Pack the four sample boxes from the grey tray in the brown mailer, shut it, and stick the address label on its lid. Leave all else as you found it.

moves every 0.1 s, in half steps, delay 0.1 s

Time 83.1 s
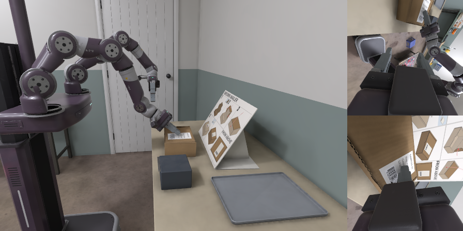C517 R512595477576564504564424503000e438496457 L473562542509567426508426433070e425478555

R499510499
R496504498
R500496500
R508488500
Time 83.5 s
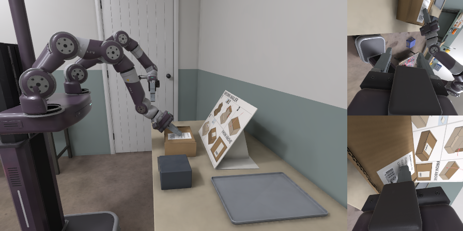C517 R513596477577564504564423503000e440498457 L473562542509567426508426433070e425478555

R535486500
R557492500
R540506499
R511514498
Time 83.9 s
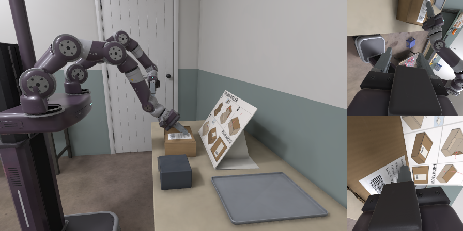C517 R522595478576564504564424503000e443499456 L473562542509567426508426433070e425478555

R499508499
hold
hold
hold
R495478494
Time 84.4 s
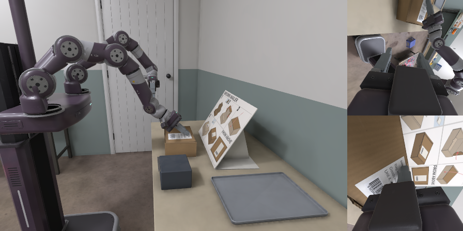C517 R522596478577564504564423503000e444501456 L473562542509567426508426433070e425478555

R492452491500500503540
R485442478500500500540
R472448461500500500540
R460452442500500500540
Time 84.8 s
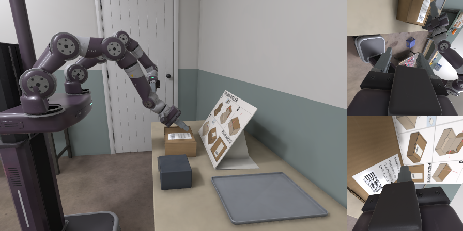C517 R521588475576564504564423503000e441493454 L473562542509567426508426434070e425478555

R451458428499500501540
R448462423499502501540
R448464423500502500530e455458451 Le501500501
R447464424
